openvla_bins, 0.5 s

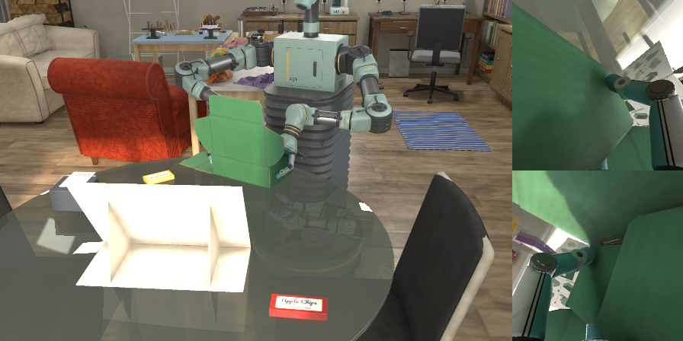R -142 -14 1822, -24 92 -31, 93 12 -36, 0, tips 0 -11 145, 4 3 145, -6 1 146. L 63 14 1727, -38 91 -18, 80 23 -55, 6, tips 0 18 144, 10 -6 139, -1 -4 141. Base. Camera 762, -2 -91 -41

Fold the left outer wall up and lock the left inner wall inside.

128 128 128 128 128 128 5 128 128 128 128 128 128 128 128 128 131 130 127 127 128 128 4 128 130 129 130 127 130 127 127 130 128 128 128
